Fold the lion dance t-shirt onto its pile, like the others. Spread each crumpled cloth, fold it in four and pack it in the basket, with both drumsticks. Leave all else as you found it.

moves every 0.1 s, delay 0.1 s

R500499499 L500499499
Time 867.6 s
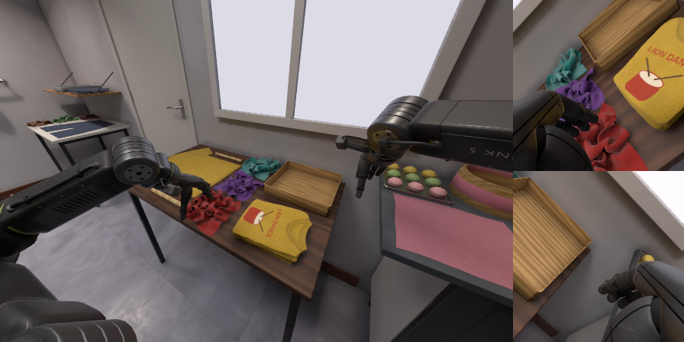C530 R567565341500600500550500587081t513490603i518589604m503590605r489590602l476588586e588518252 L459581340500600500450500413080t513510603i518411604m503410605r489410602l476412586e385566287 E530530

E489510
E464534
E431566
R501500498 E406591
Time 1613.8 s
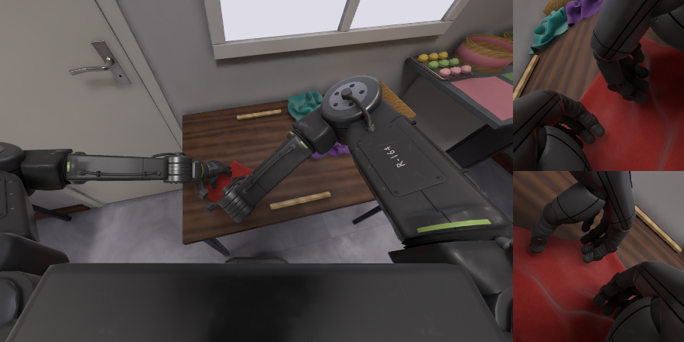C558 R485639309500600501496500600050t513508605i518571605m503571605r490571602l477572592e543554311 L468639322500600500431500428050t513492605i517430605m504429605r490428603l478430593e388562284 E500558

R500507498 L501506499
hold
R501502499
hold
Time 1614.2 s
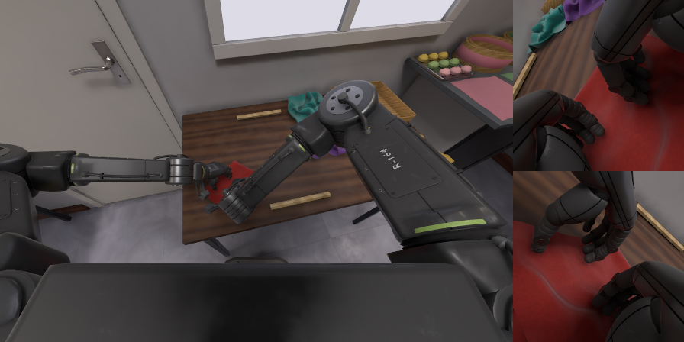C558 R484641309500600500496500600050t513508605i518571605m503571605r490571602l477572592e543556311 L468641322500600500431500428050t513492605i517430605m504429605r490428603l478430593e388563284 E500558

L500500499
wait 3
R501500499 L501500499
R501501499 L501501499
R501502499 L501502499
R501502499 L501504499
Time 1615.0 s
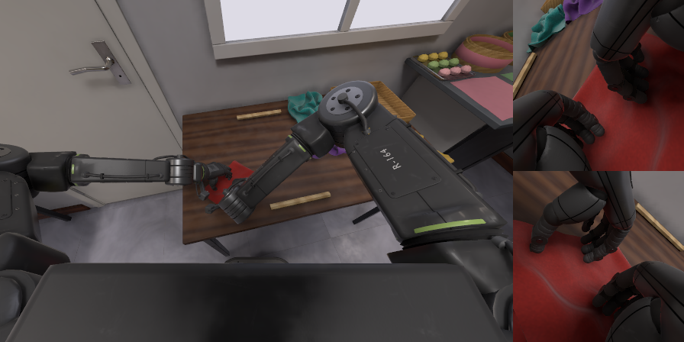C558 R484641309500600500496500600050t513508605i518571605m503571605r490571602l477572592e543556311 L468641322500600500431500428050t513492605i517430605m504429605r490428603l478430593e388564284 E500558

R501503499 L501504499
R501503499 L501505499
L501505499
L501505499500499500500
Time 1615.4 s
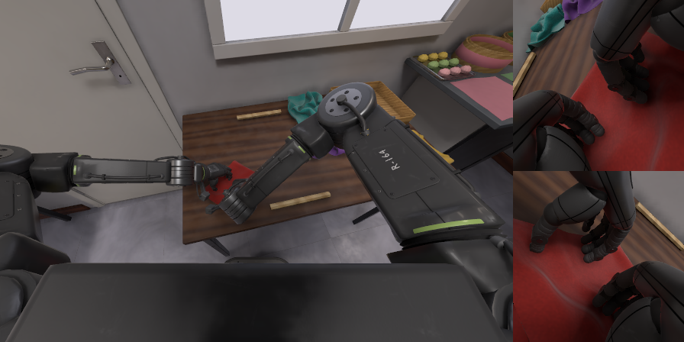C558 R484642309500600501496499600050t513508605i518571605m503571605r490571602l477572592e543557311 L468642323500600501431501428050t513493605i517430605m504429605r490428603l478430593e388564284 E500558

Lt500499500m500500501
R501502500 L500504499
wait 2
Rt499500500 Lt501498500
Lm500499501
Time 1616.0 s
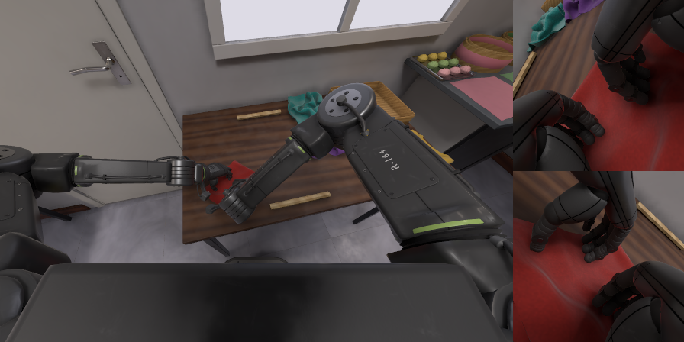C558 R484642310500600500496500600051t513508605i518571605m503571605r490571602l477572592e543557311 L468642323500600501431501428050t512493604i517430605m504430605r490428603l478430593e388565284 E500558

Rt499501500
R501502499 Lt501497500
Lm499499501
Rt500503500i500497500m500497501r500497500l500498500 L500503499t500496500i500503500m500502501r500502500
Rt500508500i500492500m500492500r500492500l500492500 Lt500491500i500509500m500508500r500508500l499503499
Rt500512500i500488500m500488500r500488500l500489500 Lt500487500i500512500m500512500r500512500l499506499
Rt500512500i500488500m500488500r500488500l500489500 Lt500488500i500512500m500512500r500512500
Rt500511500i500489500m500489500r500493500l500491500 Lt501489500i500504500m500511500l500507499
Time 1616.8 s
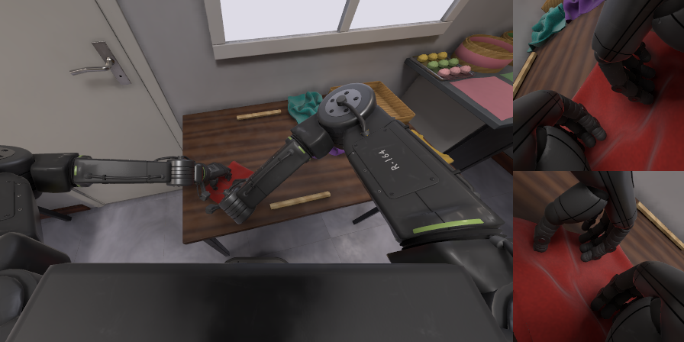C558 R484642310500600500496500600041t512511605i518564606m503564605r490564602l477565592e543557311 L468642323500600501431501428039t512489604i517437605m503435605r490435603l477434593e388565284 E500558

Rt500511500i500494500m500495500r500495500l500496500 Lt501502500i500504500m500505500r500506500l500509500
Rt501505499i500495499r500495500l500495500 Li500504500m500504500l500504500
Rt502517495i499489497m500494498r500492500l500493500 L501503500t502488498i500506499m500502499r500505500l500506500
Rt503527491i499483495m500491497r500493500l500493500 Lt502476494i500510497m500504498
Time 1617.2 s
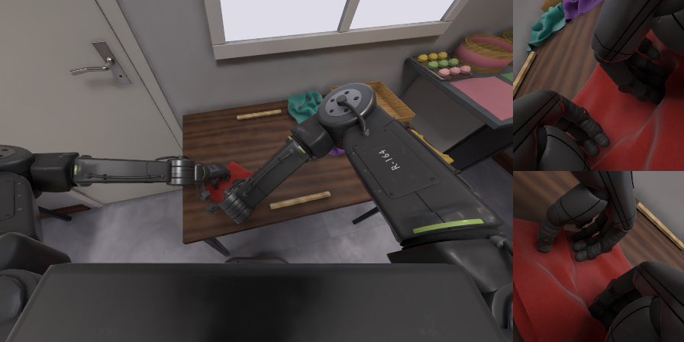C558 R484642310500600500496500600025t512519605i518556606m503556605r490555602l477557592e543557311 L468642323500600501431500428030t512487605i518444605m504444605r490445603l477442592e388565285 E500558

Rt503526490i499485495m500491497 Lt504467490i499514495m500506498r500503499l500505500
Rt502515494r500497500l500497500 L500502499t503473490i499512495m500507498r500503499l500504500
Rt501507498i500492498m500497500r500497500l500497500 Lt502485494i499510497m500506499r500504500l500504500
R501502499t500503500i500494499m500499501r500496500l500497500 L500502499t501489496r500505500l500504500
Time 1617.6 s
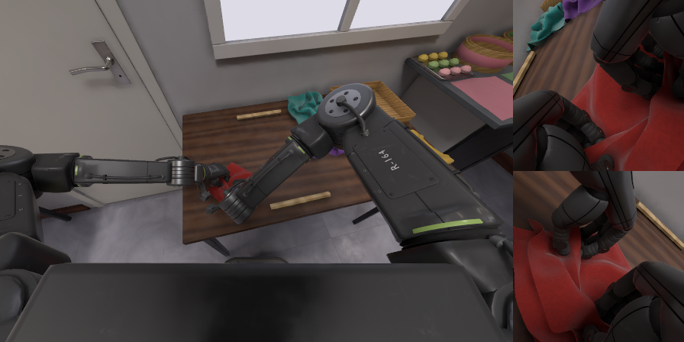C558 R484643309500600501496499600001t513535601i517548604m503548603r490548602l477550592e543557311 L468642322500600500431501428002t514465600i517452603m504449603r490449602l477447592e388565284 E500558

Rt500500501i500495500l500497500 Lt501492497i500508498l500504500
Rt500499501m500499501r500496500l500497500 L499503500t500495499i500507499m500504500r500504500l500504500
Rt500498501i500497500r500496500l500497500 Lt500499500i501504499m500503500r500503500
Rt500498501l500497500 Lt499501501i500503500m500502501r500503500l500502500
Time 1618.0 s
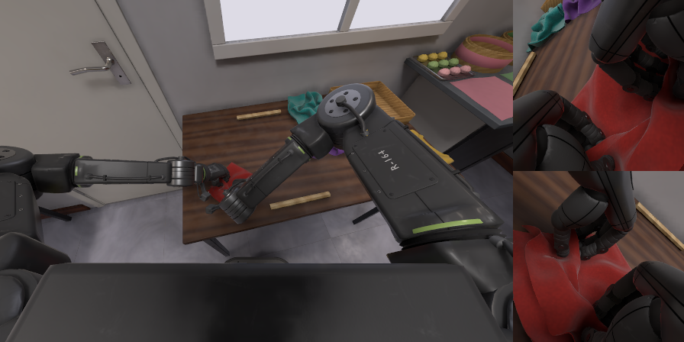C558 R484642310500600501496499600001t513533602i517547605m503547604r489545603l477546592e543557311 L468643323500600501431501428001t514466601i517453604m503451603r490453602l477452592e388565284 E500558

R501503498t499497501r500497499 L499504499t499501501i500502500r500503500l500502500
Lt499502502i500501501
Rt499497501 Lt499502501l500502500
Ri501499500 L499504499t499502501r500502500
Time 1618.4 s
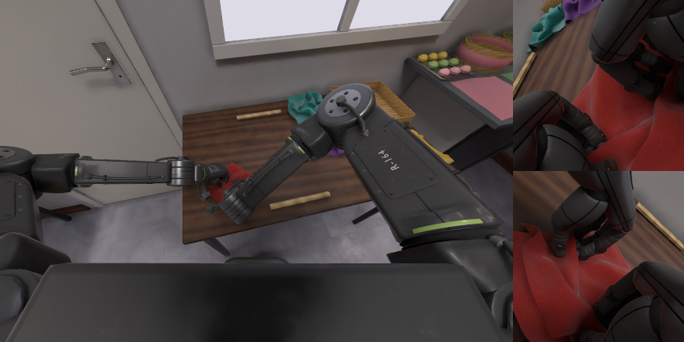C558 R484642310500600501497499600003t513531603i517546605m503546605r489542602l477543592e543557311 L468642323501600501431501428003t513469603i517455604m503452604r489456603l477455592e388565284 E500558

L499504499l500502500
Lt499502501
Rt499497501i500499500l500499500 Lt499503501
hold
Rm500500501 Li500499501
Rt499491501i500507501m500507502r499508502l498508502 Lt499509502i500492502m500493502r499492501l498492502
Rt499480502i500519502m500520502r499519502l498523502 Lt499520502i500480502m500483502r499479502l497478502
Rt499474501i500528500m500529500r500532500l499529500 Lt499526501i500470501m500474501r499471500l499471500
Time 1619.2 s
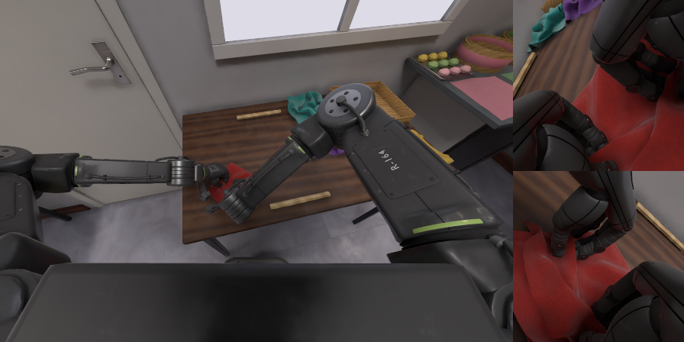C558 R484642310500600501497499600005t513529604i518546605m503547605r489543603l476544593e543557311 L468642323500600501431501428005t513471604i517455605m503452605r489457603l476456593e388565284 E500558

Rt500475500i500525500m500526500r500524499l502525497 Lt500527500i500472500m500476501r500478499l501478498
R501504500t501479498i500524497m500520498r501514499 Lt500524498i500475497m500479499r502488499l501487497
Rt501481498i500516497m500512498r501508499l502508497 Lt501518497i501482496m500484498r501491499l502492497
R501503498500499500500t501484498i500509498m500508499 Lt501515498i500490498m500486499
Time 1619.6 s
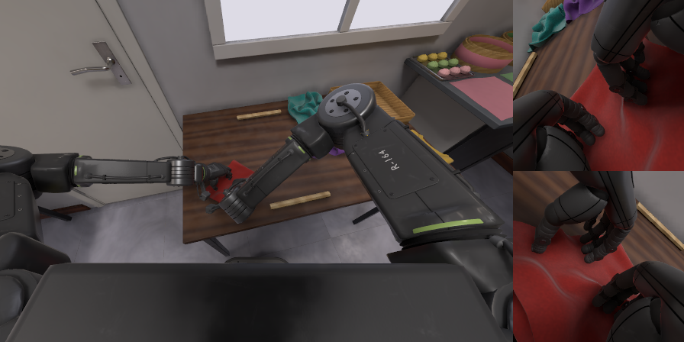C558 R484642310500600501497499600054t512509605i518574606m503576605r489572603l476574592e543557311 L468642323500600501431501428053t512493605i517425606m504428605r489429603l475427592e388565284 E500558

Rt500488498i500498500 Lt501513498i500502501m500489499r500496499
Rt500496500i500494502r500499499l500501500 L499503497i500506502
R500501497t499507501i500492502m500497501r500496500l499499500 L499502497t500504500i500506502m500497501r500501500l499498500
Rt500515501i500491501m500494501 Lt500493501i500506501m500504501r500504500l499501500
